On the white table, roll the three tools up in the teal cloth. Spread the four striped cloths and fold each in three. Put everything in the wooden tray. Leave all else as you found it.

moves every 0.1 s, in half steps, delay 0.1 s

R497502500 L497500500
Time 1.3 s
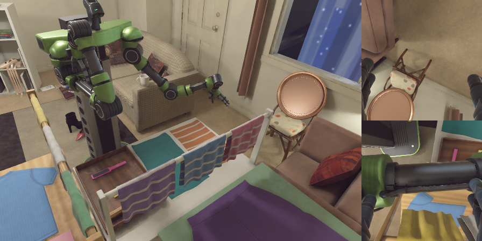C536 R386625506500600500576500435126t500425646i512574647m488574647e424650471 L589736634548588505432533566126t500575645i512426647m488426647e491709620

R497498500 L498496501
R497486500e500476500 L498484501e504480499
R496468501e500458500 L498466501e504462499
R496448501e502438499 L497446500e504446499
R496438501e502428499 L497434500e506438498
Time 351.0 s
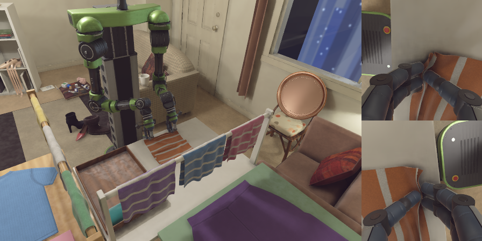C536 R461746532499600502446497584000t500491646i512506648m488506648e373711571 L496746554498600502561503421000t500510645i512495647m488496647e467710648

Rt500524487
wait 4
R498502501501500502500 L500502500
R498496501 L500496500
R499488498502500503500 L502488499501500502500
R501480494i500482491 L505478496504500502500
R504470492504500505500 L507468492
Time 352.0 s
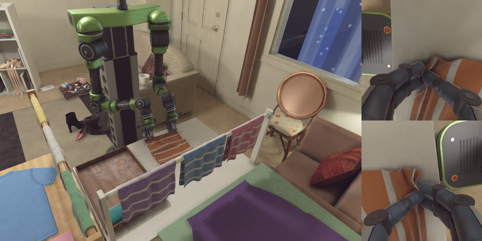C536 R461745532498600503446496584000t500492645i512505647m488505647e374711571 L496745553497600503561504421000t500509645i512496647m488496647e467710647

R506464488505500503500 L510462490505500503500
R509456483509500508500 L512456486509500505500
R513450474512500508500 L517450479513500510500
R518446468514500512500 L520448471516500510500
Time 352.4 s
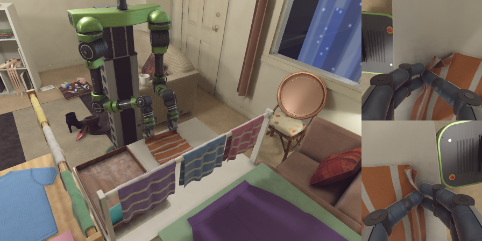C536 R463739530495600507446492584000t500492645i512505647m488505647e381711569 L498739551495600506561508421000t500509645i512496647m488496647e469711639

R521448463516500513500 L525448464517500512500
R523454459516500513500 L527454460517500512500
R526460456517500515500 L529460456517500512500
R530466451517500515500 L533466451518500514500
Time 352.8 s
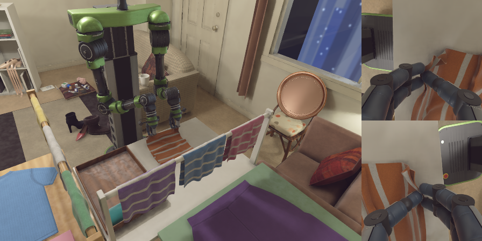C536 R466731525490598514447483583000t500492645i512505647m488505647e391711564 L501731547489598514560517422000t500509645i512496647m488496647e472711628

R533472445517500515500 L535470447518500514500
R537478440518500514500 L539476443518500514500
R537484437518500514500 L541484442518500514500
R537492437518500514500 L540492440518500514500
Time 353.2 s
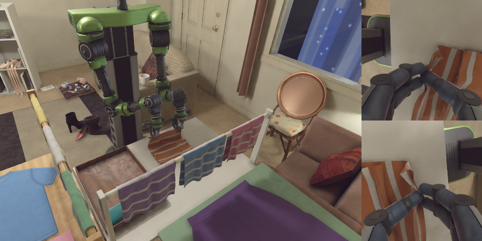C536 R472726516481595525449469581000t500492645i512505647m488505647e408706554 L507726538481595525558531424000t500509645i512496647m488496647e480706608

R536500439517500515500 L539500443518498514500
R536512439517500515500 L538512442517500512500
R536520439517500515500 L539520443517500512500
R535528441517500512500 L538528445517500512500
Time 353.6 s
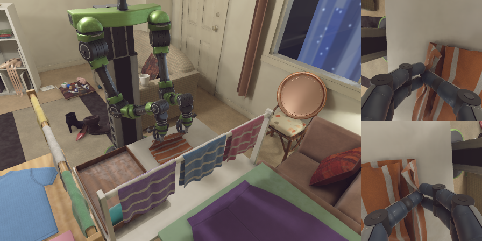C536 R478726507474590534452457577000t500492645i512505647m488505647e418701544 L513726528474590534555543428000t500509645i512496647m488496647e487700595

R535532444517500512500 L537532447517500512500
R530532448514500512500 L533532451514500512500
R528532452513500510500 L532532454513500510500t500480489
R526532456512500508500 L528530458512500508500
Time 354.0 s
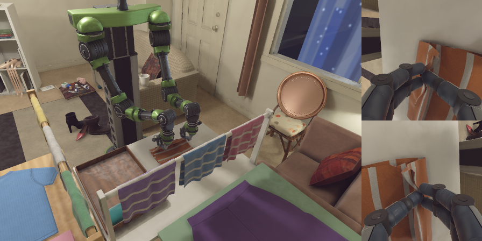C536 R484731498467584542456447572000t500492645i512505647m488505647e427694536 L518731520468584543551553433000t500509645i512496647m488496647e493693584

R525532460511500507500 L527532460511500507500
R520530464508500507500 L524530466508500507500
R516528469508500507500 L520530471507500505500
R513526474 L517526476505498503500
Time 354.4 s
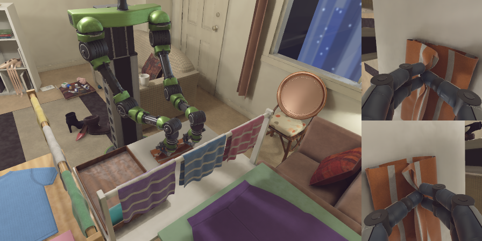C536 R488736492464580548458440569000t500493645i512505647m488505647e433686529 L522736514464580548548560436000t500509645i512496647m488496647e498685576

R511526478 L514524482
R509524483 L512522486
R507520487 L510520490
R504518489 L507518492
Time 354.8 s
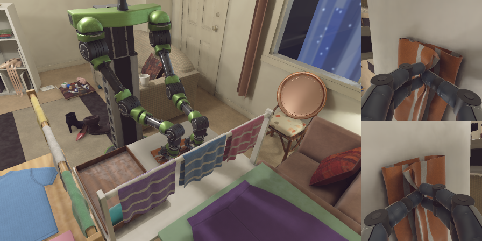C536 R490740488463579549459438567000t500493645i512505647m488505647e436682526 L524740510462578549548562438000t500508645i512496647m488496647e500680572

R502512493 L505512493
L503508498
hold
hold
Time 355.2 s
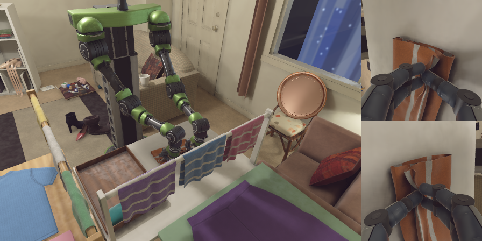C536 R491742487463579549459438568000t500493645i512505647m488505647e437681525 L525742509462579549548562438000t500508645i512496647m488496647e500678571

hold
Rt500521488 Li500517491m500517491
Rt500514492i500490494m500490494 Lt500487493i500510494m500510494
Rt500499498i500503499m500503498 Lt500501498i500496498m500496498
Rt500489500i500513500m500513499 Lt500510501i500486500m500486500
Rt500487501i500514500m500514500 Lt500513502i500485500m500485500
R498502501t500489501m500512501
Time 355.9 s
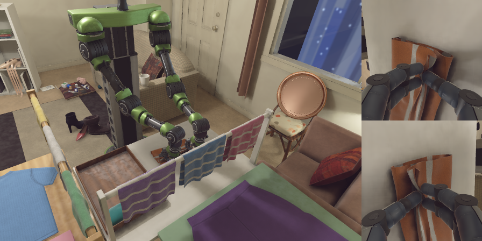C536 R491742487463579549459439568008t500487645i512512646m488511646e436681525 L525742509462579549548562438008t500513644i512489646m488489646e500678571

Ri500505500m500505500 Lt500504500i500495500m500495500
Rt500499500m500501500 Lt500501500
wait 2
R503498498499500498500m500501500 L502498496499502498500
R507494492498500497500t500499500i500501500m500502500 L507494492496502498500t500501500i500498500m500499500
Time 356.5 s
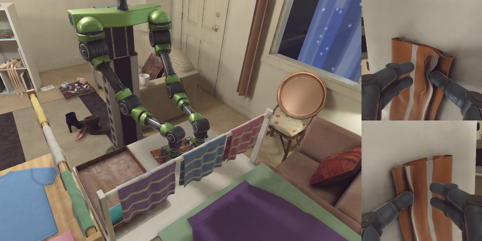C536 R491742487463579549459439568023t500480645i512519646m488519646e436681525 L525742509462579549548562438022t500520646i512481646m488481646e500678571

R512488486495500497500 L510488484495500497500
R515486480493500495500t500497500i500503500m500503500 L515484480493500495500t500503500i500497500m500497500
R515482478489500493500t500497500 L517482479491500492500m500497500
R515478478488500492500t500496500i500504500m500504500 L517478479488500492500t500504500i500497500m500496500
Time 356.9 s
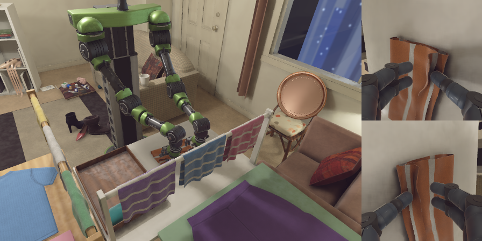C536 R493740484464581547458441569027t500478645i512521646m488521646e438679524 L527740507464581547549559436026t500522646i512479646m488479647e501677570

R514476479486500488500t500496500i500504500m500504500 L517476479484500490500t500504500i500496500m500496500
R515474480483500488500t500496500i500504500m500504500 L514474479483500488500i500496500m500496500
R515472480483500488500t500496500i500505500m500504500 L515472480483500488500t500504500i500495500m500495500
R515472480483500488500t500496500i500504500m500504500 L514474482483500488500t500504500
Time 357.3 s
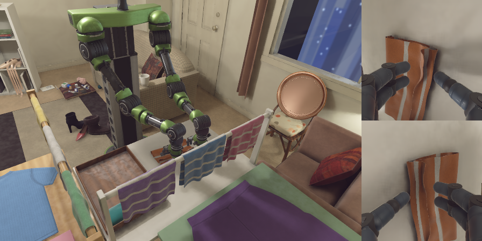C536 R495737481468585541455448573035t500474645i512525646m488525646e437681525 L530737503468585541552552432034t500526646i512475647m488475647e501678571

R513476484483500488500t500495500i500505500m500505500 L513476484484500487500t500505500i500495500m500495500
R508480488482500486500 L508480488483500485500
R503486495482500486500t500497500i500503500m500504500 L503486495482500486500t500504500i500496500m500496500
R497492502482500486500t500498500i500502500m500502500 L497492502482500486500
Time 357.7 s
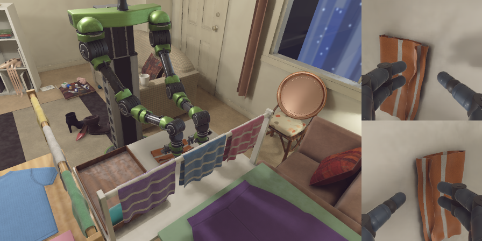C536 R498732478475592532452460578046t500468645i512531647m488531646e434684528 L533732500476592532556540427045t500532646i512469647m488469647e499682574

R488498514480500485500 L488496514480500485500
R480500529480500485500 L478498527480500485500
R466500545480500485500 L468500543479500483500
R456500558480500485500 L458500556480500485500
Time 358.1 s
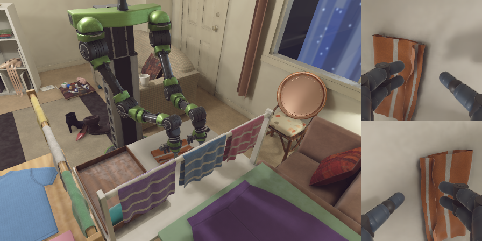C536 R496732480483596522449473581049t500467645i512532646m488532646e427693535 L531732502483596522559527424049t500534646i512468647m488468647e493691583

R446502571480500485500 L448502569480500485500
R438502583480500485500 L438502580480500485500
R429504594480500485500 L430504592480500485500
R426504600480500485500 L426504597480500485500
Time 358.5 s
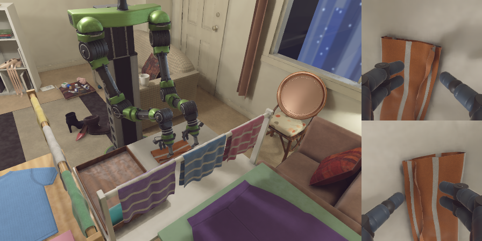C536 R488732490492599510447487584049t500467645i512532646m488532646e413704548 L523732512492599510560513421049t500534646i512468647m488467647e484703599

R431504593483500488500 L431504590483500488500
R443504576487500490500 L444504575487500490500
R465504549 L463504547
R481504525
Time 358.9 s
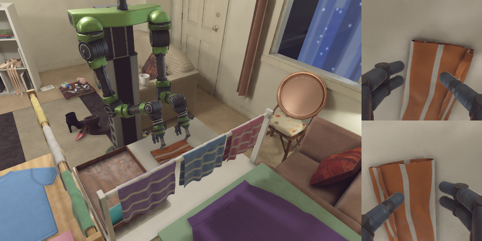C536 R479732503499600502446498584049t500467645i512532646m488532646e401709558 L513732524499600501561502421049t500534646i512468647m488467647e477708614

L493504508
L498502501500500500500
hold
R498500501
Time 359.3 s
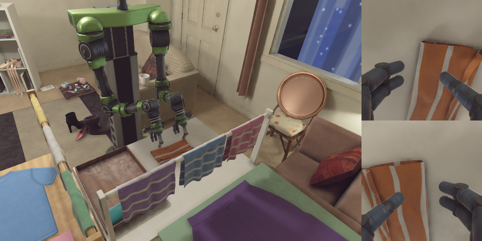C536 R477732506500600500447500585049t500467645i512532646m488532646e397710560 L511732527500600500561500421049t500534646i512468647m488467647e476709618

hold
R500502500 L498504501
R500512500500498500500 L498512501
R500522500500496500500 L500522500501500502500
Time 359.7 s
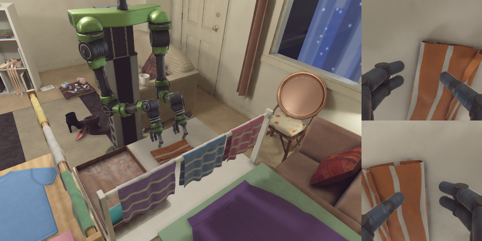C536 R476732506500600501447499585049t500467645i512532646m488532646e397710560 L511732527500600500561500421049t500534646i512468647m488467647e475709618

R500536500501494502500 L499536498
R502546499502494503500 L499544496502500503500
R502548499502494503500 L498548497
R500542500501494502500 L499542498504500502500
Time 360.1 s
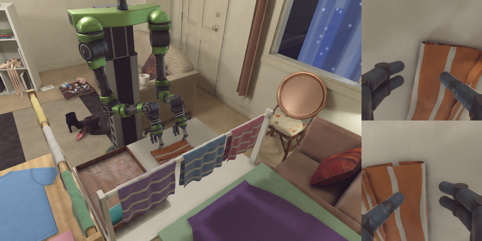C536 R477738506499600501444498583049t500467645i512532646m488532646e396710560 L511738527499600501561502421049t500534646i512468647m488467647e475709618

R498536501 L498536501
R498532501 L498530501
R498526501 L498526501
R498522501 L498522501
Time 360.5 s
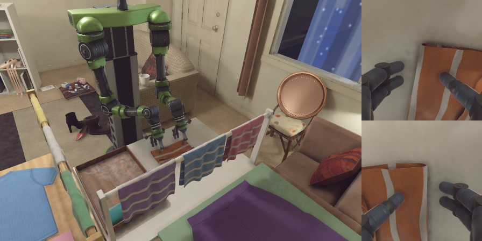C536 R477743506498600502442497582049t500467645i512532646m488532646e395710561 L511743526498600503561503421049t500534646i512468647m488467647e475709619

R497516502 L500516503
R497510505 L497508505
R492504512 L492504512
R486502518 L486504518
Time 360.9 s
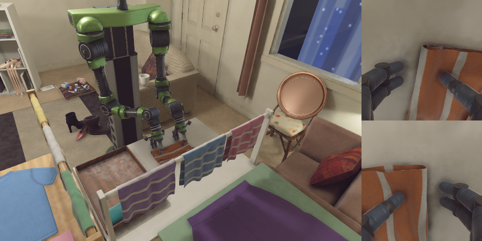C536 R477746506498600502442498582049t500466645i512532646m488532646e394710561 L511745527498600503561503421049t500534646i512468647m488467647e475710620

R483502521 L481504525
R481502525503500500500 L478502527t500499500
R481502525 L476502531
R480502526 L476502531
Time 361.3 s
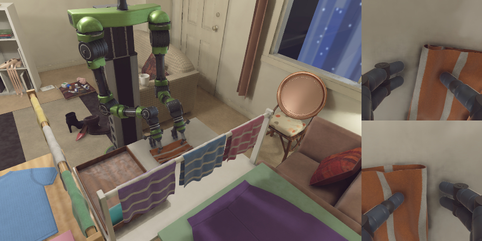C536 R474746508498600502442498582049t500466645i512532646m488532646e392710563 L509746530498600502561503421050t500534646i512468647m488467647e474710623

R478504527 L475504536
R478504530 L471502538
R476504531 L468502540
R476502531t500501500 L467502542t500499499
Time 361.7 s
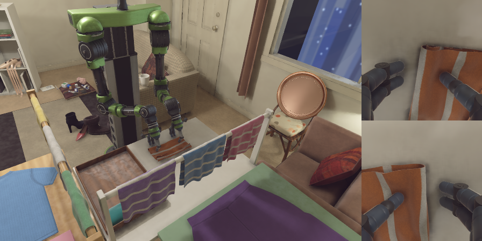C536 R471746513498600503442497582049t500466645i512532646m488532646e387711566 L504746536499600502561503421049t500534646i512468647m488467647e471711630

R478502527 L470502539
R483504524 L475502533
R488504514 L485502522
hold
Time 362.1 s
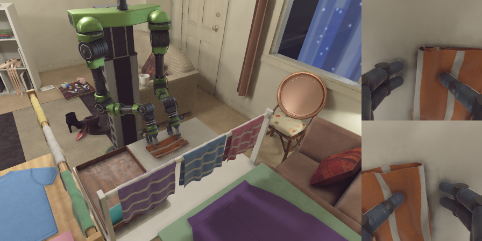C536 R468746517498600503442497582049t500466645i512532646m488532646e383711568 L499746542499600503561503421048t500533645i512468647m488467647e470711636

Lt500500501
hold
Lt500500501
Rt500501500
R495502507 L495502507t500501500
R488502517 L488502514
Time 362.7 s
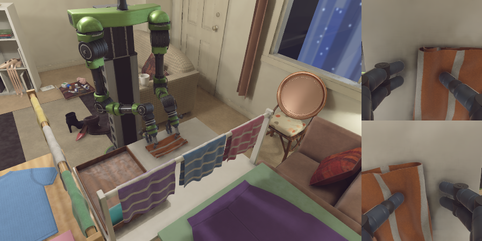C536 R467746518498600503442497582049t500466645i512532646m488532646e383711568 L499745542498600503561503421049t500533646i512468647m488467647e470711637

R480502529t500502500 L478504527
R470504542 L470502539
R465504549 L463502547t500499500
R462504548 L463502550
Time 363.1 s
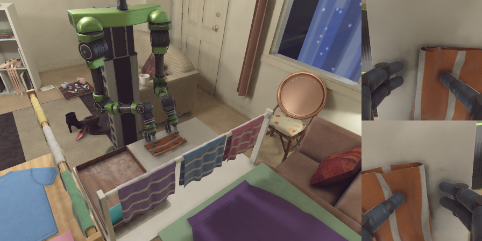C536 R464746522498600503442497582048t500467645i512532646m488532646e377711570 L496746546499600503561503421050t500535646i512468647m488467647e468711642

R465502546 L465502546
R468502540 L470502542t500499500
R473504537499500498500 L473504537497500500500
R476504531496500498500t500500501 L476504531496500498500t500499500
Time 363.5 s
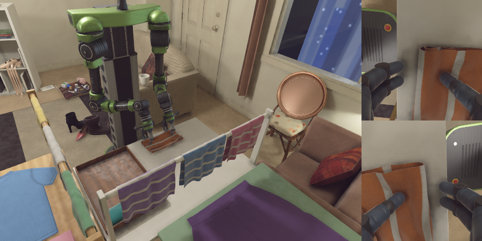C536 R459745529498600502442497582048t500467645i512532646m488532646e370710573 L490745554499600502561503421050t500534646i512468647m488467647e468710650

R478506527489500493500 L478506527489500493500t500499500m500501500
R481510525483500488500 L481508525483500488500t500498500
R483512521476500483500t500501499 L483512521476500483500
R486514518474500480500 L486512518474500480500
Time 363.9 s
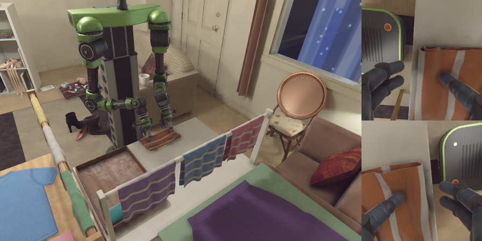C536 R456746533503600496442505582049t500466646i512532646m488532646e361709574 L487746558503600496561495421048t500533646i512468647m488468647e468708660

R490516516473500478500 L488514514473500478500
R490516513473500478500t500501500 L490514513471500480500t500499499
R493514511473500478500 L490514510471500480500i500501500
R493512508473500478500 L493514508471500480500
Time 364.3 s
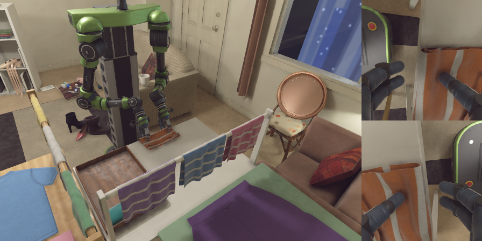C536 R454748535513598483444521580048t500467645i512532646m488532646e353706573 L486748560513598483560479423047t500532646i512468647m488468647e471705668

R495510507474498480500t500502500i500498500m500498500 L495510507474502480500t500498500i500502500m500502500
R497508505478498485500t500509498i500493499m500493499 L497508502479502483500t500491499i500507499m500507499
R498506504482498486500t500501500i500499500m500499500 L497506502482500486500t500500501i500501500m500501500
R500504503484500487500t500507498i500495499m500495499 L498504501483500488500t500494499i500506499m500506499
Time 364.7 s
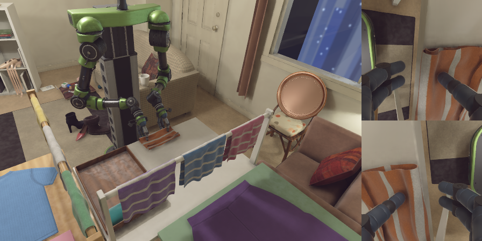C536 R453749536524592468447540575040t500471645i512529646m488529646e344703569 L485749560524592469556460427039t500528645i512471646m488472646e478702676

R498504501486500488500t500502501i500498501m500498501 L498504501484500490500t500498501i500502501m500503501
R500504503486500488500t500503500i500497500m500497500 L498504501486500488500t500496500i500503500m500503500
R498504501486500488500t500508498i500493499m500493499 L498504501486500488500t500491498i500507499m500507499
R498504501486500488500t500500501i500499500m500499500 L498504501486500488500t500499500i500501500m500501500
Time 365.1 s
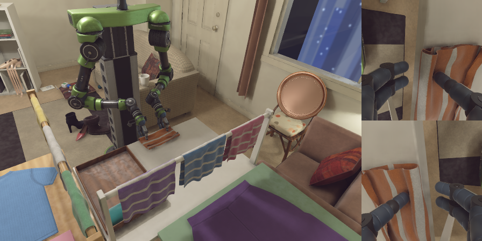C536 R453749536530587461450549571035t500474645i512526646m488526646e342702566 L485749560530587461553451431033t500525645i512474646m488475646e481701677

R498504501486500488500t500504499i500496499m500496499 L500504503486500488500t500495499i500505499m500505499
R500504503484500490500t500500502i500499501m500499501 L498504501486500488500t500500502i500502501m500502501
R500504503484500490500t500503501i500497501m500497501 L497502502486500488500t500497501i500504501m500504501
R500502503486500488500t500503501i500497501m500497501 L498504504486500488500i500503501
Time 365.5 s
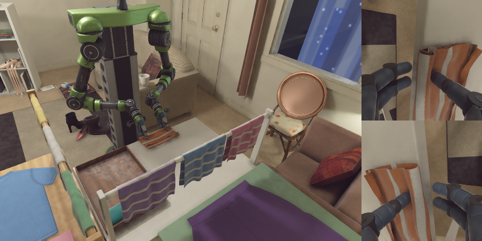C536 R453749536535582455453557567028t500478645i512522646m488522646e341702563 L485749560535582455550443435025t500521645i512479646m488479646e484700677

R498502504486500488500t500505500i500495500m500495500 L497502505484500490500t500494498i500504499m500505499
R495502507486500488500i500495500m500495500 L495502507484500490500t500497500i500504500m500504500
R493502508487500490500i500497500m500498500 L495502507487500490500t500496499i500503499m500503499
R495502507489500493500t500507498i500495499m500495499 L495502507489500493500t500491497i500508498m500508498
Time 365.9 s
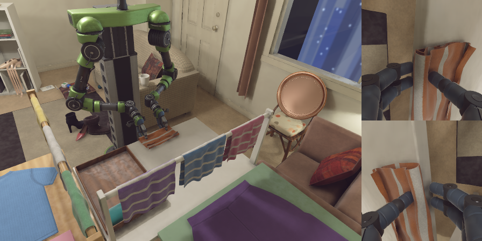C536 R453749536540576448457565562019t500482646i512518647m488518647e341701560 L485749561540576448546435440017t500517645i512483646m488483646e488700677

R497500505492500493500t500502500i500497500m500497500 L495502504493500495500t500483493i500514495m500514495
Rt500507497i500494498m500494498 L497502502t500482491i500515494m500515494
R498502501t500512495i500490496m500490496 L498502501t500488494i500510496m500510496
Lt500493497i500506498m500505498
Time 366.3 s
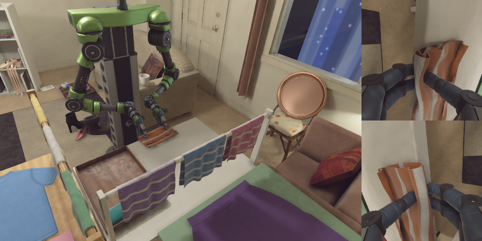C536 R453749537543571445460570559008t500488644i512512646m488512645e341701557 L484749561542572445544430443001t500509642i512490644m488492644e491699676

Rt500506498i500495499m500496499 L500504500500500500500t500496499i500503499m500502499
Rt500502500i500498500m500500501 Lt500498500i500501500m500501500
Rt500500501i500500501m500501501 L500504500t500500501i500500501m500499501
Rt500500501
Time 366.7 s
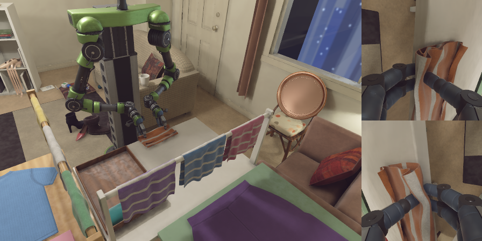C536 R453749537543571445460570559002t500491643i512510645m488509645e341701557 L484749562543571444544430443002t500509643i512490645m488491645e491699676

Rt500499501m500501501 Lt500501501i500500501
Rt500499501 Lt500501501m500499500
Rt500499501i500500501m500501501 Lt500501501i500499500
Rt500499501 Lt500501501m500499501
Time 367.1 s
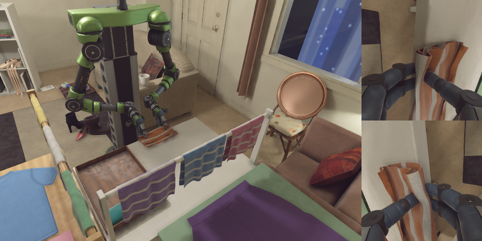C536 R453749537543571445460570559004t500490644i512511646m488510646e341701557 L484749562543572445544430443005t500511644i512489646m488489645e491699676

Lt500501501
Lt500501501
hold
R500502500t500503499i500497498m500498499 L500500500t500497499i500503499m500503499
R498498501501500502500t500510496i500492496m500492497 L498496501t500490496i500508497m500508497
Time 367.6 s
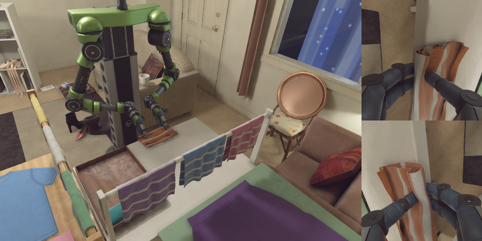C536 R453749537543571445460570559005t500489645i512511646m488511646e341701557 L484749562542572445544430443006t500512645i512488646m488489646e491699676

R498494501t500517492i500487494m500487495 L500494503t500483492i500513495m500513494
Rt500518491i500486494m500487495 Lt500482491i500514494m500514494
hold
Rm500488494
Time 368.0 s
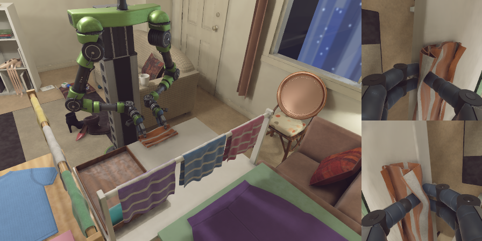C536 R452748537542572445459569559000t500492644i512508645m488507645e341701557 L484748562542572445544430443001t500509644i512491645m488491645e491699676

hold
Ri500486494
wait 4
R500498500 L500498500501500502500
R500492500501500502500 L500492500
R500484500 L500484500
R502476499502500503500 L502476499503500500500
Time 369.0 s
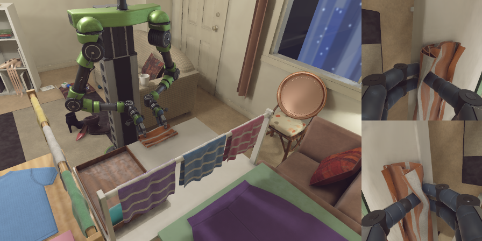C536 R453746537542572445459569560000t500492644i512508645m488507645e341701557 L484747562542572445544431443001t500509644i512491645m488491645e491699677

R502470496502500503500 L502470496504500502500
R503466495504500502500 L502466496
R503464495504500502500 L503462495505500503500
R505458493505500503500 L505458493505500503500
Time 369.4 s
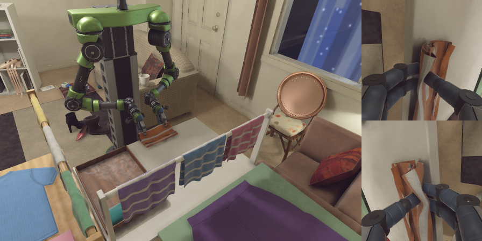C536 R453741537541574447458567561000t500492644i512508645m488507645e340700559 L484741561541574447545433441001t500509644i512491645m488491645e490699678

R507452492507500505500 L508452491507500505500
R508446488507500505500 L510446487507500505500
R510442484507500505500 L513442484507500505500
R514440482507500505500 L514438482507500505500
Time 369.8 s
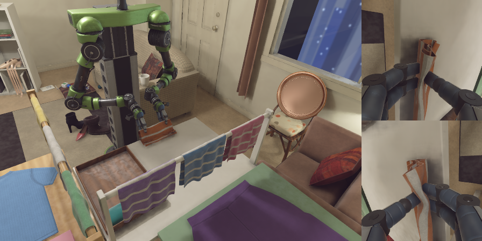C536 R454733535539577449456564563000t500492644i512508645m488507645e340701562 L486733559539577450547436439001t500509644i512491645m488491645e486699679

R515438478507500505500 L515438480507500505500
R517440476507500505500 L517440476507500505500
R520442474508502504500 L520444474507500505500
R520446471510504503500 L522446473508500507500
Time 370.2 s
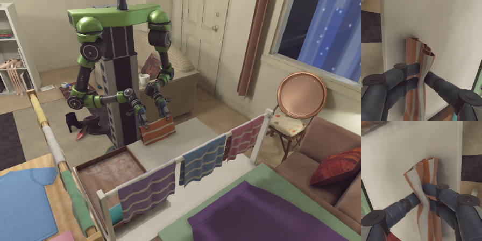C536 R457723532536580453454560566000t500492644i512508645m488507645e344703567 L489723556537580453549440436001t500509644i512491645m488491645e480701676

R525450467511506504500 L524448469508500507500
R527452463512508503500 L527450463508500507500
R532454457512510503500 L532454457508500507500
R535454454512510503500 L537456453509500508500
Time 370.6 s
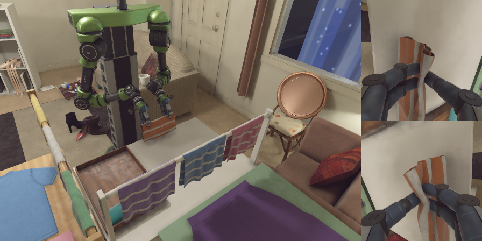C536 R461715526533584457456554572000t500492644i512508645m488507645e354707571 L493715550533584456551445434001t500509644i512491645m488491645e473705668

R539456449512510503500 L539458449511500507500
R540458448512510503500 L540460448511500507500
R535466451511510501500 L537466453
R529474462508508501500 L529474462505500503500
